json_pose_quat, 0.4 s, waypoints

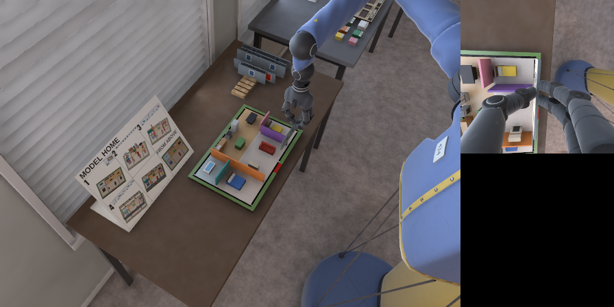R 511 -383 150, -7 2 -100, -95 31 7, 0, tips 0 -11 176, 15 11 178, -15 11 178. Base. Camera 526 592 1285, 14 -55 -82, -97 -26 1
{"arm": {"position": [0.511, -0.383, 0.150], "rotation": [0.020, 0.588, -0.808, -0.029], "gripper": 0.000, "thumb": [0.000, -0.011, 0.176], "index": [0.015, 0.011, 0.178], "middle": [-0.015, 0.011, 0.178]}, "base": [0.000, 0.000, 0.000]}

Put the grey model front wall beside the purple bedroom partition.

{"arm": {"position": [0.505, -0.379, 0.098], "rotation": [0.020, 0.601, -0.798, -0.033], "thumb": [0.000, 0.015, 0.162], "index": [0.015, -0.010, 0.167], "middle": [-0.015, -0.010, 0.167]}}
